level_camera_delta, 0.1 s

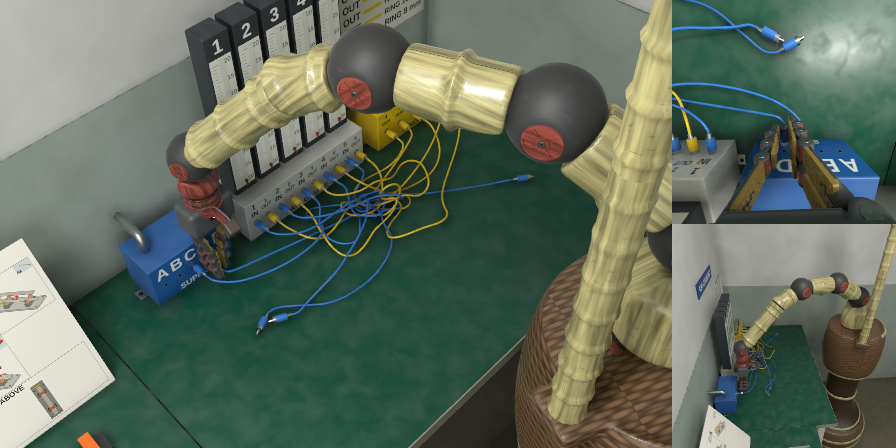R -293 1123 937, -2 100 3, -71 0 -71, 12. Base. Camera 1186, -5 74 67, 100 6 0

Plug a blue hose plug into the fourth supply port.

R494501506499501500488 B500500500
